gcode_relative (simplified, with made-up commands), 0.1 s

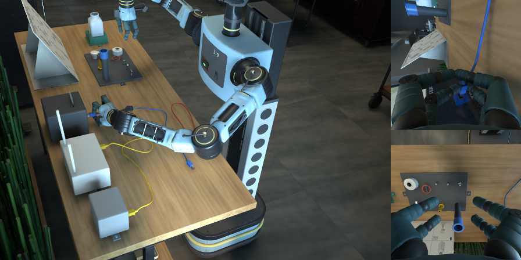R 336 -370 1040, 0 0 -100, 0 100 0, 54, tips 19 -35 118, 19 35 118, -19 35 118, -19 -36 118. L 552 -94 893, 21 -92 -34, -6 34 -94, 0, tips 19 4 109, 19 -8 109, -19 4 122, -19 26 131. Base. Camera 815 1183 1863, -37 -68 -64, -90 43 7

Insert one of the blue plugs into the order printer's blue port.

T1 G91 G1 X0.0 Y0.0 Z0.0 A0.0 B0.0 C0.0 S54.1
T2 G91 G1 X1.7 Y-0.7 Z0.1
